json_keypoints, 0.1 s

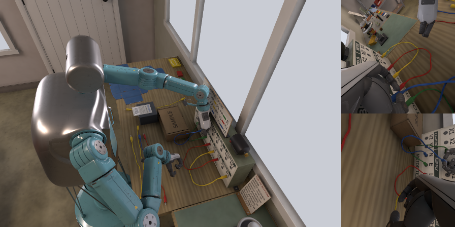R 418 -215 823, 22 -51 -83, 75 63 -19, 12, tips 17 28 106, 17 67 107, 6 43 74. L 605 -51 896, 9 18 -98, -1 98 18, 1, tips 18 -36 107, 19 -59 107, 6 -44 64. Base. Camera 203 -693 1800, 22 65 -73, 96 -29 3
{"right": {"points": [392.1, -154.2, 922.7, 406.0, -225.2, 825.6, 430.3, -204.9, 819.6], "thumb": [17.0, 27.7, 106.0], "index": [17.3, 66.5, 107.5], "middle": [6.0, 43.4, 74.2]}, "left": {"points": [593.8, -72.9, 1013.1, 604.9, -41.0, 897.5, 605.1, -61.7, 893.7], "thumb": [18.3, -35.7, 106.5], "index": [18.6, -59.0, 107.4], "middle": [6.4, -44.4, 63.5]}, "base": [0.0, 0.0, 0.000]}

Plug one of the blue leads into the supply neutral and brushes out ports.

{"right": {"points": [392.1, -154.2, 922.7, 405.8, -225.4, 825.6, 430.5, -204.7, 819.5], "thumb": [17.0, 27.6, 106.0], "index": [16.9, 66.8, 107.5], "middle": [6.6, 43.7, 75.0]}, "left": {"points": [595.9, -72.9, 1015.1, 607.1, -41.5, 899.4, 607.3, -61.2, 895.8], "thumb": [18.1, -39.7, 104.5], "index": [19.2, -55.2, 105.5], "middle": [6.4, -44.4, 64.0]}, "base": [0.2, 0.0, 0.000]}
